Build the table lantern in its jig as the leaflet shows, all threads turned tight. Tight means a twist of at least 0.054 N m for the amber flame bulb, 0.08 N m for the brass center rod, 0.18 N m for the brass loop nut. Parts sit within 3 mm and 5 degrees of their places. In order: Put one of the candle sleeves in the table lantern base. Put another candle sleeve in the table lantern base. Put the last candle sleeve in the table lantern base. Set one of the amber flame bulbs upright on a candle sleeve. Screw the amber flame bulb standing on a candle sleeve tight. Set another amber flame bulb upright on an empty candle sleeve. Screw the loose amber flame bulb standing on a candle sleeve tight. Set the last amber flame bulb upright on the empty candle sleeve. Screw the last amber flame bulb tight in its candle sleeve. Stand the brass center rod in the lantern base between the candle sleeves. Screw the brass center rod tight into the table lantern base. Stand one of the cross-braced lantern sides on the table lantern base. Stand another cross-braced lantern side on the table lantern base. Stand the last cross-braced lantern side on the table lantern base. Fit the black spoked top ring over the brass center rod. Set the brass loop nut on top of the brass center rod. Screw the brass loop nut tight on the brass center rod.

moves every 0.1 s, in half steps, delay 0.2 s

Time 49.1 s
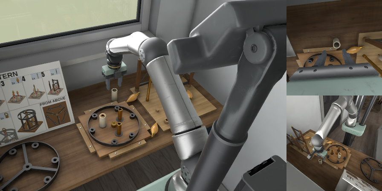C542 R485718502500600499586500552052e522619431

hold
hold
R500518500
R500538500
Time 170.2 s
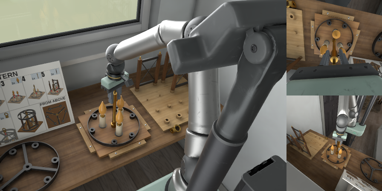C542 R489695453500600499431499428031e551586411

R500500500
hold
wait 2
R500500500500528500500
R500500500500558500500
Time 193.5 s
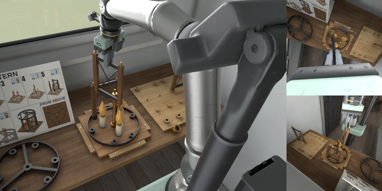C542 R482648443493600505551499586008e540571370

R492596477
R495594488
R499586496
R502574499
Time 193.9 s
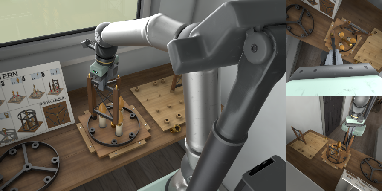C542 R479669435493600505547499588008e536572371

R500558500
R500546500
R500524500
hold
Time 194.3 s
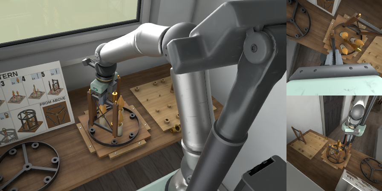C542 R479684435493600505547499588008e530575375

hold
hold
hold
R500504500
R500508500500502500500
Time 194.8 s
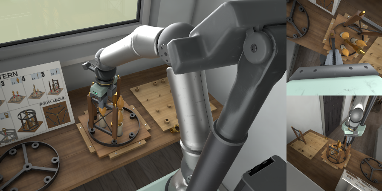C542 R479686435493600505547499588008e530575375

R502510501e490504499
R502512501
R498512499
R500512500
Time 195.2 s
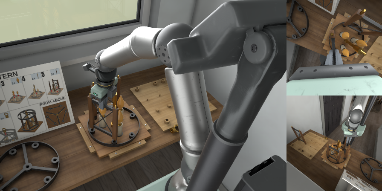C542 R479688435493600505548499588008e528575375

R500512500
R500512500
R500508500
hold
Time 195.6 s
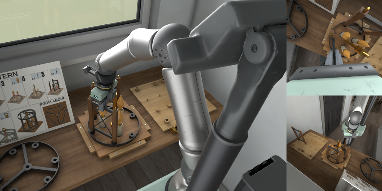C542 R479691435493600505548499588008e526576376

hold
R500502500500500500516
hold
hold
hold
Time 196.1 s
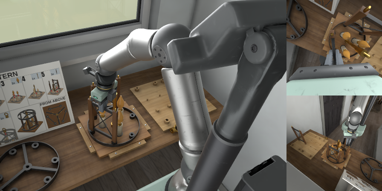C542 R479691435493600505548499588024e526576376

R500486500
R500460500
R508444507500504500506
R523446521500510500500
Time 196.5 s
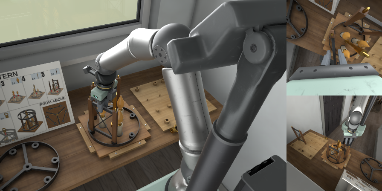C542 R479688435493600505548499588024e528575375

R542462541498520499500
R561480562496530499500
R572490573498536499500
R578494575498540499500
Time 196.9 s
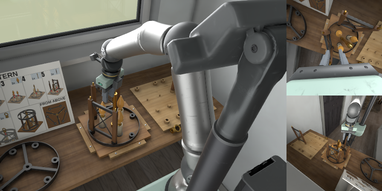C542 R487679443494600504560500580030e533574376

R580494577498546499500
R580494577499548498500
R580494577499550498500e483516537
R580494577499552498500
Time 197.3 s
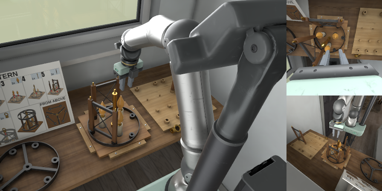C542 R505678460496600505583501556030e533576382

R580496577499554498500
R582496578498556499500
R580496577500556500500
R580498577501556498500
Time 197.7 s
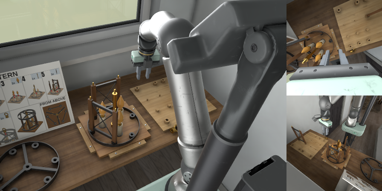C542 R522676477499600504598500517030e530581393

R580498577501556496500
R580498577502556499500
R580500577502556499500
R582500578502554499500e506554573
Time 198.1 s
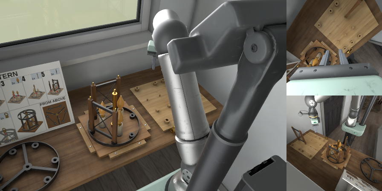C542 R540676495502600504597499474030e529589407

R580502577502550499500
R580502577502548499500
R580504577502546499500
R578504575504542499500
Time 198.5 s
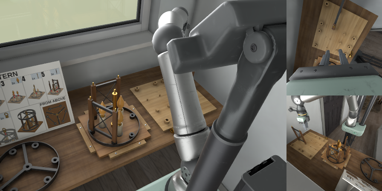C542 R557676512505600504579498439030e533601423

R572506569504536499500
R563508562502530499500
R548518549502522499500
R530528532502516499500
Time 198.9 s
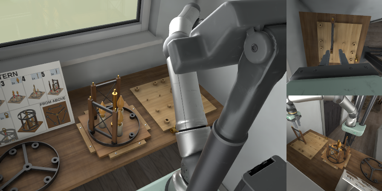C542 R573677527507600503559499419030e545617438

R516524515502510499500
R507512506
hold
hold
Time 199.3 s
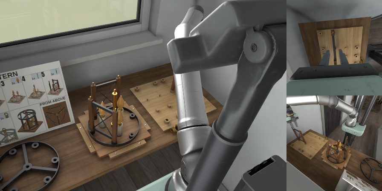C542 R578682531508600504552499414030e550623442

hold
hold
R500518500
R501536502
R501542502
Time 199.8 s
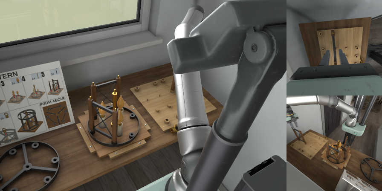C542 R578683532508600504552500415030e549623442

R502536501
R500528500
R502520501
hold
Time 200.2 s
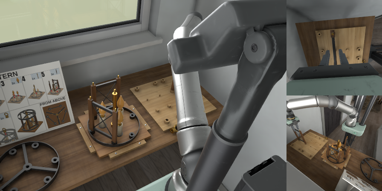C542 R578691532508600504552499415030e548625443

R500502500
R499500502500500500470
hold
hold
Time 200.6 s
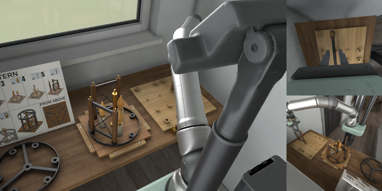C542 R578692532508600504552499415030e548626443

hold
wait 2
R499476498
R494454492500498500500
R477456472500492500500e469460477
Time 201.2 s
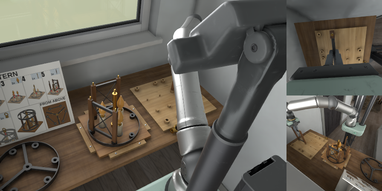C542 R578692532508600504552499415008e549625443

R456472452499484502500e441440458
R437484432500478500500e429424442
R432492420498474499500
R430496417498470499500
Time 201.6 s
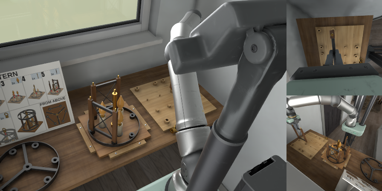C542 R571684525507600505559500419008e538612434

R430496419498468501500
R428496419498466501500
R427496421498464499500
R428496419500464500500
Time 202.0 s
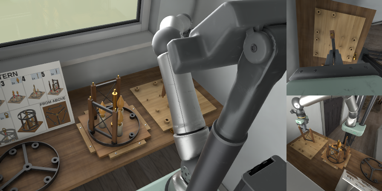C542 R556683506505600506576500435008e529597417

R430496419499464502500e486452425
R432496420499464502500
R429496421498464499500
R428496419498466499500
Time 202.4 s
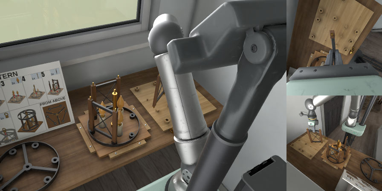C542 R540683489503600507591500459008e526586400

R428496419500466500500
R431496422502468501500
R434496425500472500500
R440500433500478500500
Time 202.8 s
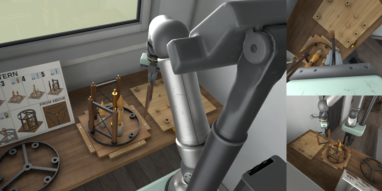C542 R525682471502600508599500484008e528578385

R448506443500482500500
R464516460500488500500
R478524475498492499500
R491516489
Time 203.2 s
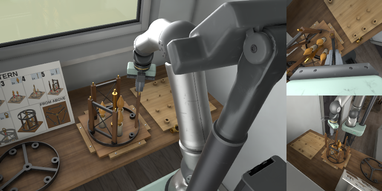C542 R513683457500600509600499501008e530575378

hold
R500500500
hold
hold
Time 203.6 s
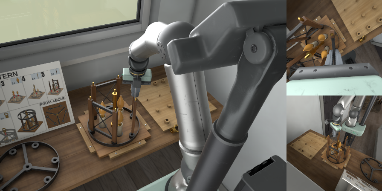C542 R511686455501600508600499503008e530575378

R501502498
R501508496
R501512498
R500512500
R500512500
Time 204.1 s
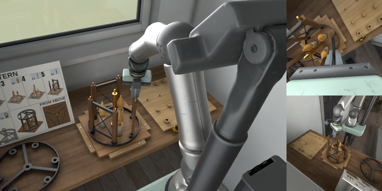C542 R511688454500600508600499503008e529576378

R500512500
R500512500
R500512500
hold
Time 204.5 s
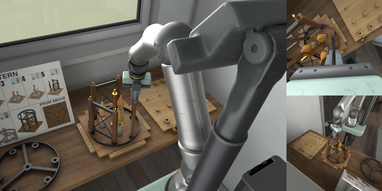C542 R511691454500600508600499503008e528577380

R502502501
hold
R500502500
R500500500
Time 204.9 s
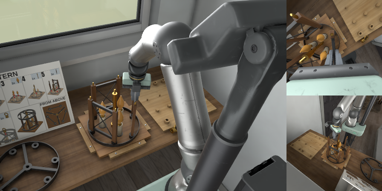C542 R511691454500600508600500503008e527577380

hold
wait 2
R500500500500500500516
hold
hold
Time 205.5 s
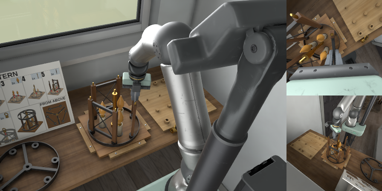C542 R511691454500600509600499503008e527577380

hold
R500498500
R500480500
R498456499500500500510
R486446490500496500500
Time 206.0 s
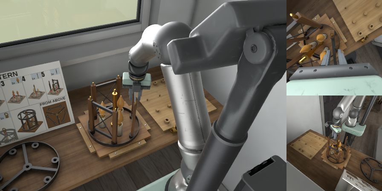C542 R511691454500600508600499503024e528576379

R469452478500490500500
R445468461499484498500
R422484444499476498500
R408496436499468498500
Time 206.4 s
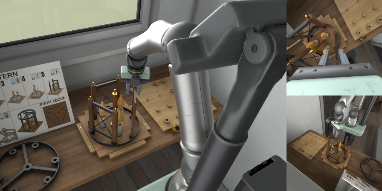C542 R506680451500600509600499508034e533573373

R408502436499466498500
R410512438497464497500
R409522440496460499500
R410532443496458499500
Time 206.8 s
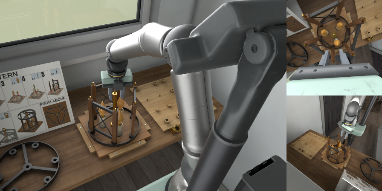C542 R487680437500600508595497531034e530574369

R412538443499458498500e446520493
R414548446499458498500
R415552448496456499500
R418554451496456499500
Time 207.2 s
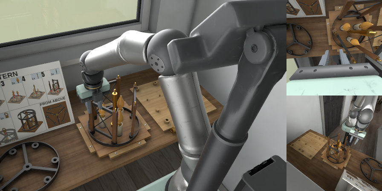C542 R467687424501600506580496560034e518578368

R418556451498456499500
R419558449498458499500
R418560451498458499500
R420560452496460499500
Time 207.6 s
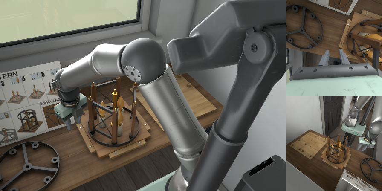C542 R449699413501600504556497583034e505586369

R422562452496462501500
R424562453498464501500
R425562455499466502500e442560492
R433560460499472502500
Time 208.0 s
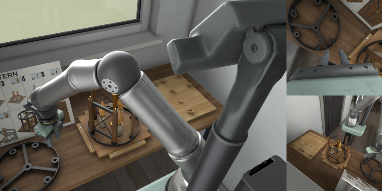C542 R432713402501600501529499596034e492598371

R445556467498478499500
R462550479498484499500
R479546488499490502500
R492528493
